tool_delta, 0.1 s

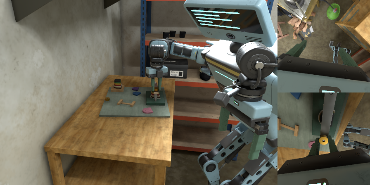R 98 465 1120, 0 100 0, 94 0 34, 27. L 253 332 459, 0 100 0, -25 0 97, 110. Base. Camera 575, 0 40 92, 100 0 0

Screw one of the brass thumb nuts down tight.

R501500503500500558493 L500500500 B500500500
